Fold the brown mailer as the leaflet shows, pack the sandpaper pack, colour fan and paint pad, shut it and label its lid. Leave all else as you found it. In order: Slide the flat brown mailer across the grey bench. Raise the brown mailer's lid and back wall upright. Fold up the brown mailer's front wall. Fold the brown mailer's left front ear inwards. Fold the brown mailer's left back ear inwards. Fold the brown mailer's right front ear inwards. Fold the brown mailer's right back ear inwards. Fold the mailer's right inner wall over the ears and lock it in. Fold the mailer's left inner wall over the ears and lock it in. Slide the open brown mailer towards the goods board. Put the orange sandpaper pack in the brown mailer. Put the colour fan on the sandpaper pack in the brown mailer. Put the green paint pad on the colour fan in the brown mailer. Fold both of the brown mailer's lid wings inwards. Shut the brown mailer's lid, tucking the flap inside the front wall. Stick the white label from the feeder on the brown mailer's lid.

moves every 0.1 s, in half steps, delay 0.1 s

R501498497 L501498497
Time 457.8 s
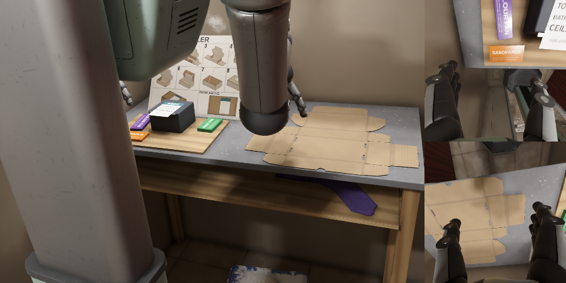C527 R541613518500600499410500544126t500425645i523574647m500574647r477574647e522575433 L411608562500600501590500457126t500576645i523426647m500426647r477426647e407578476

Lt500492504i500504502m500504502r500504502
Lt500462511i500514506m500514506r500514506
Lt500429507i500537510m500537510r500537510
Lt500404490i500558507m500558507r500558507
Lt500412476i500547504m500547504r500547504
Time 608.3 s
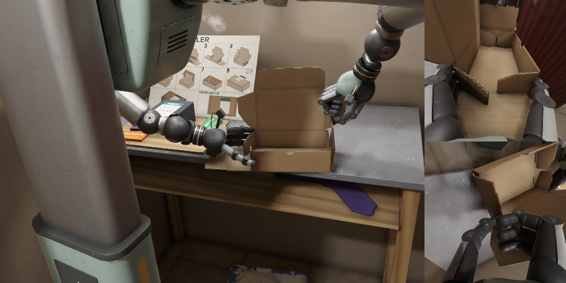C527 R577616500468590530417458536000t500500645i523511609m500511608r477511608e595522410 L522637511594526479479500402126t500578644i523425646m500425645r477426646e397568539

R489498483501508502500 L499496521500516500500
R490498485501506502500 L500498518499516498500
R491500487501506502500 L500498513499514498500
R491498491 L498498510500510500500
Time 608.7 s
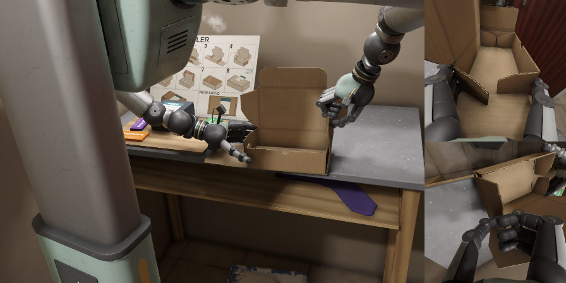C527 R575616497469589533419457541000t500500645i523511609m500511608r477511608e595522405 L522637514591525468467500406126t500578644i523425646m500425646r477426646e400565543

R493498495502502499500 L498496505
R496498497t500501499 L498498501500502500500
hold
hold
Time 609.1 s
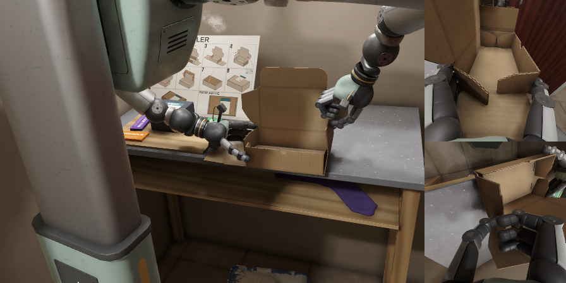C527 R575616496469589534420457542000t500500645i523511609m500511608r477511608e594521403 L522636516590526464463500407126t500578644i523425646m500425646r477426646e401563544

hold
hold
L496496497
L495496496
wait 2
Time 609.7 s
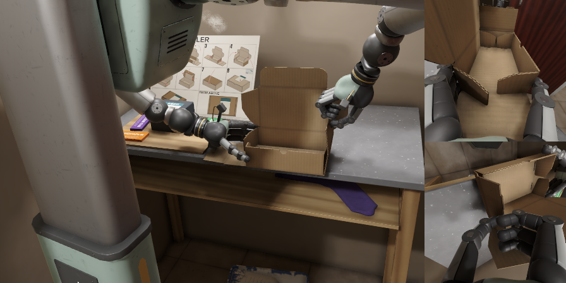C527 R575616496469589534420457542000t500500645i523511609m500511608r477511608e594521403 L522636515590526464463500407126t500578644i523425646m500425646r477426646e401563544

hold
R478502505500494500500 Lt500499500i500500501r500501500
R462508508499488498500 Lt500499500i500500501r500500501
R466522508496482497500e504508543 Lt500501500i500500499m500499500r500499500
R479534506496478500500 Lt500501499i500500499m500499499
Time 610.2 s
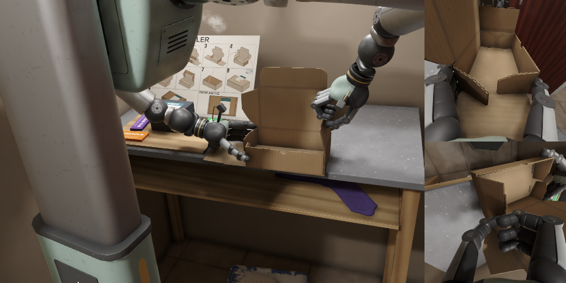C527 R571617497468589532418457538000t500500645i523511609m500511608r477511608e595522405 L522636515590526465463500407126t500578644i523423646m500424646r477425646e401563544

R498538501497482504500t500499501 Lt500501499i500499499m500498499r500499500
R507538492496490506500 Lt500501499i500498499m500498499r500498499
R504538491500494509500 Lt500502499i500498499m500498499
R496534493504496512500
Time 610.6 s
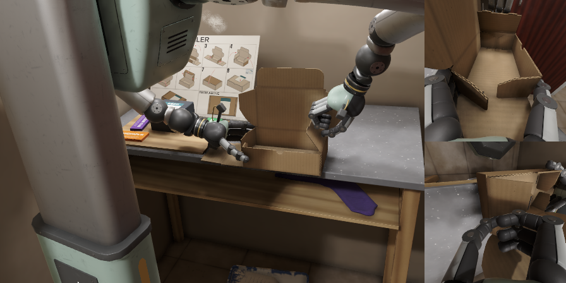C527 R570624497462589526415456529000t500502644i523511609m500511608r477511608e595525412 L522636515590526464463500407126t500580643i523422644m500423645r477424646e401563544

R492520497503498510500t500498502
R489514497500500504500t500495504
Rt500493504
Rt500492505 Li500502501
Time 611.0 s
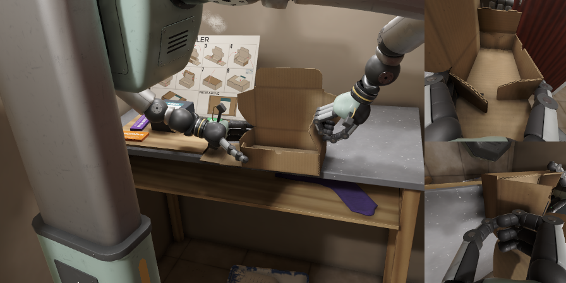C527 R571627496457586527418450527000t500506641i523511609m500511608r477511608e595527413 L522636515590526464463500407126t500582642i523420643m500421644r477423645e401563544

R486506498t500490506 Lt500498501
R487496497499500498500t500489507
R489486497498500496500 Li500502501
R487480497497502495500t500489506 Lt500498501
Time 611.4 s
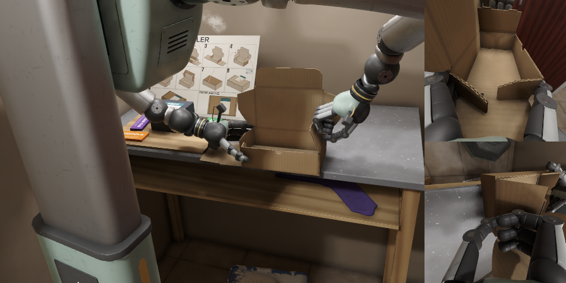C527 R571626497457586527417451527000t500502644i523511609m500511608r477511608e595526412 L522636515590526464463500407126t500581642i523421644m500421644r477423645e401563544

R487478500499502494500 Li500502501
R482480505498500492500 Lt500498502i500502501
R480484506496502493500t500501500
R479496508497502495500t500504498i500500499 Lt500497502
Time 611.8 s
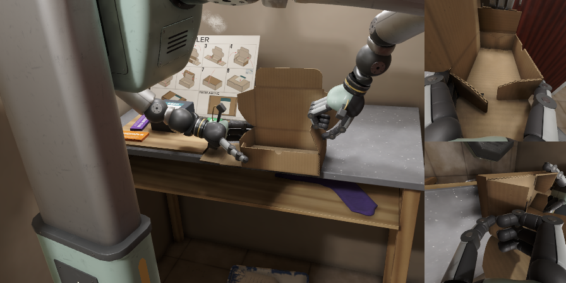C527 R568622497462589525415455529002t500491649i523511608m500511608r477511608e595525412 L522636515590526464463500407126t500582642i523421644m500421644r477423645e401563544

R481508507 Li500503501
R487518505501498502500t500508496 Lt500495502
R490526503504498507500t500508496 Lt500495502
R491532500505498509500t500509496i500500501
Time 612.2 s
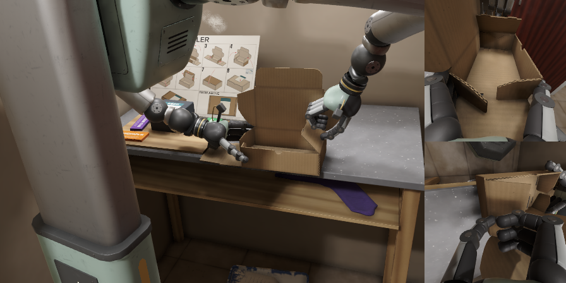C527 R567624497463590525415457529000t500494647i523511608m500511608r477511608e595525413 L522636515590526464463500407126t500581642i523421644m500421644r477423645e401563544

R491532500505498509500t500509496 Lm500501500
R488524499t500506498
Rt500502500
Lt500496502i500500501m500502501r500502501
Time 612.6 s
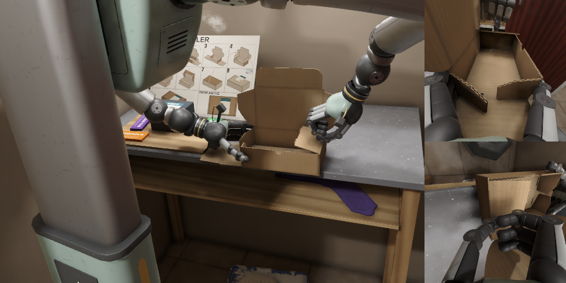C527 R567628498459587527417452527000t500508640i523511609m500511608r477511608e594528413 L522636515590526464463500407126t500580643i523422644m500422644r477423645e401563544

Rt500497503 Lt500494503i500501501m500504502r500504502
Rt500496504 Lt500495502m500503501r500503501
R493510499t500495505 Lt500499500i500502500m500501500r500501500
R493512499498500501500t500494505 L500498500t500501500i500501500m500498499r500498499
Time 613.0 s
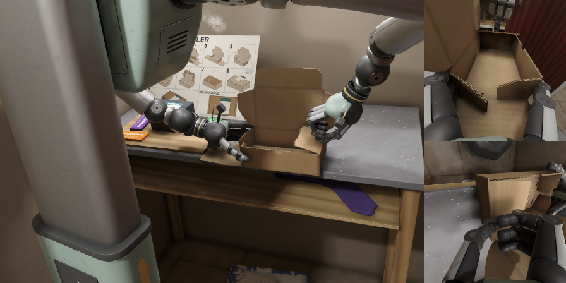C527 R567628498459587527417452527000t500509639i523511609m500511608r477511608e594528413 L522636515590526464463500407126t500579643i523420644m500423645r477424645e401563544

Rt500493506 Lt500502499i500500499
Rt500490507 Li500499499m500497499r500497499
Rt500487508 Lt500501499i500498499m500498499r500498499
R492510497t500486508 L496496502501500502500t500503498i500496498m500496498r500496498
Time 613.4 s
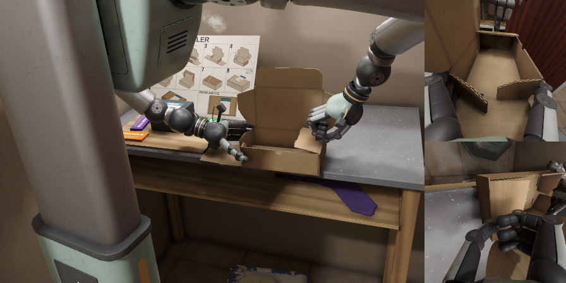C527 R567628498458587527417452528000t500511639i523511609m500511608r477511608e594528414 L522636515590526464463500407126t500582642i523420643m500421644r477422644e401563544

Rt500485509 L481494507505500515500t500508494i500491494m500493495r500492494e494468523
Rt500484509 L465494516512500528500t500510493i500487490m500490493r500489492
Rt500482509 L460492518515500533500t500511492i500487491m500489492r500488491
Rt500480510 L461490516514500536500i500493495
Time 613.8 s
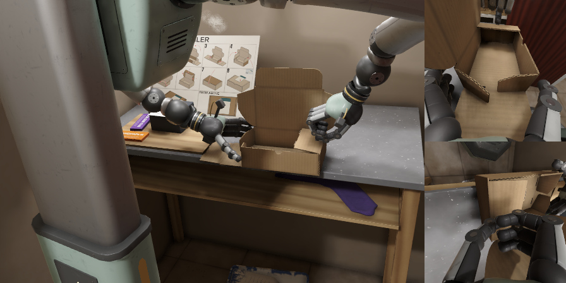C527 R567628498458587527417451527000t500509640i523511609m500511608r477511608e594528414 L517635517585540466463500407126t500589637i523411636m500413639r477413639e399557548

Rt500479510 L464486514514500536500i500498500
Rt500478510 L468486512514500536500
Rt500477510 L472486512513500534500t500501499e516448528
Rt500476510 L475482508513500534500i500501500
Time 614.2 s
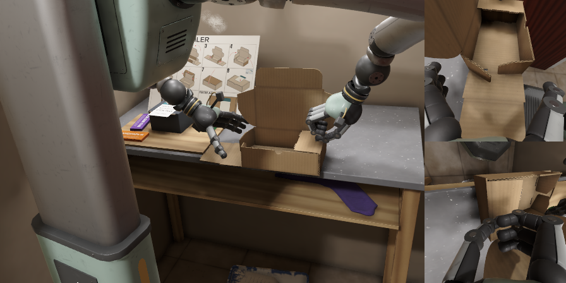C527 R567628498458587527417451527000t500507642i523511609m500511608r477511608e594528414 L510633520572564472463500407126t500594632i523406634m500407634r477407634e396546555

Rt500475510 L472478503517502534500
Rt500473511 L470474495520506530500
R498516496t500472511 L469464480523510524500
Rt500471511 L468458464525516514500e522460513
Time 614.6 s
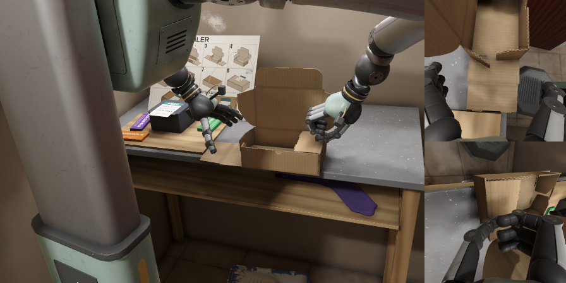C527 R566627498458587527417451527000t500505643i523511609m500511608r477511608e594528414 L503629520555581481460505408126t500594632i523407634m500407634r477407634e401535560

Rt500471510 L470458459523518506500e516468510
Rt500471510 L479468464519514502500e511478508
Rt500470510 L489482479510508502500e506492504
Rt500469510 L498494492e503500501
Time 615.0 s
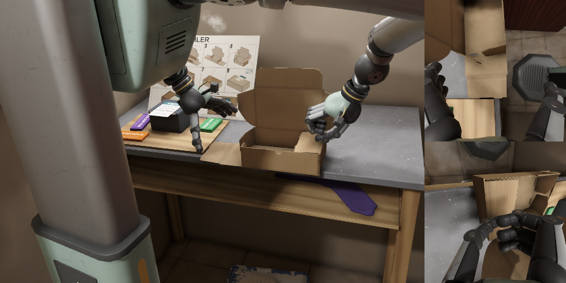C527 R566627498458587527417451527000t500504644i523511609m500511608r477511608e594528414 L497621512550586489451518415126t500594632i523407634m500407634r477407634e404529562

Rt500469510 Le503500501
Rt500468510 L502500499500500500500
Rt500467510
Lt500499501r500500501
Rt500466510 Lt500483511i500510507m500510508r500506505
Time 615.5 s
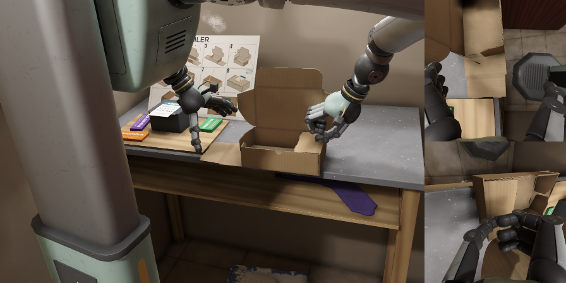C527 R566627498458587527417451527000t500503644i523511609m500511608r477511608e594528414 L497621512549586489450518415126t500594632i523407634m500407634r477407634e404528562

Lt500450522i500538519m500538519r500538519
Rt500467509 Lt500417520i500562522m500562522r500562522
Lt500394500i500570515m500568515r500569516
Rt500468509 Lt500403480i500550506m500549506r500551506
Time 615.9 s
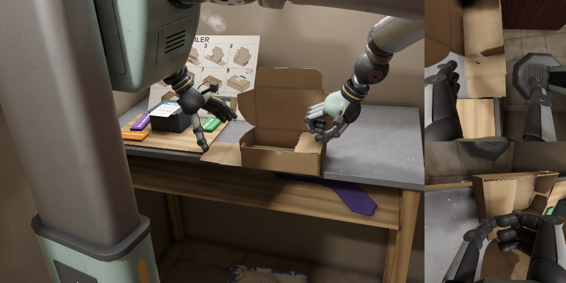C527 R566627498458587527417451527000t500502644i523511609m500511608r477511608e594528414 L497621512549586489450518415106t500560651i523436650m500436651r477435650e404528562

Rt500469509 Lt500431474i500526500m500526500r500527501
Lt500468484i500510499
Rt500470509 Lt500489493i500510496m500518495r500510496
Lt500499497i500511485m500524484r500512485
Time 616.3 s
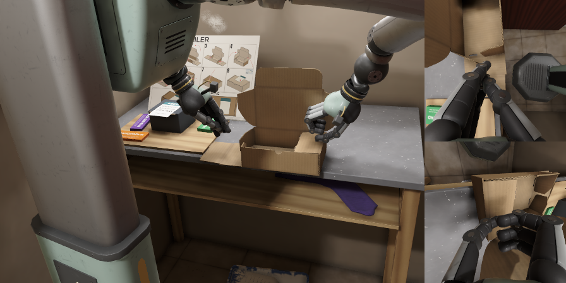C527 R566627498458587527417451527000t500502644i523511609m500511608r477511608e594528414 L497621512549586489450518415000t500480644i523483656m500470658r477482657e404528562

Rt500470509 Lt500515502i500508467m500522465r500510466
Lt500516500i500497458m500518456r500498458
Lt500517501i500492467m500514460r500492467
Lt500512501m500513471r500491483
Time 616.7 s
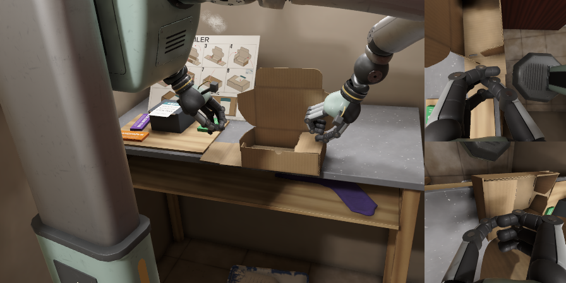C527 R566627498458587527417451527000t500502644i523511609m500511608r477511608e594528414 L497621512549586489450518415000t500486642i523498626m500474639r477498626e404528562

Lt500509500
Lt500506501i500498498m500499497r500498498
L503500501502502499500t500503500m500500498r500499499
L510498497513510498500t500501500
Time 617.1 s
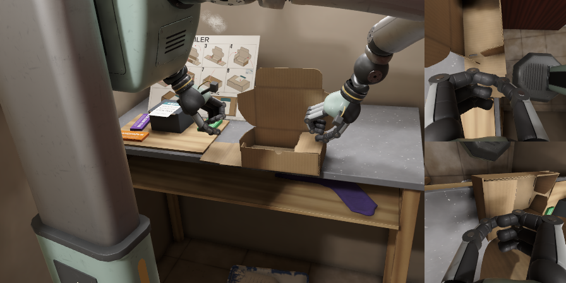C527 R566627498458587527417451527000t500502644i523511609m500511608r477511608e594528414 L497621512549586489450518415000t500499643i523490609m500487610r477490609e404528562

L518496495522516495500t500500501m500501499
L523494493527520495500
L523494493529522496500
L524494494529522494500m500501499e542494499
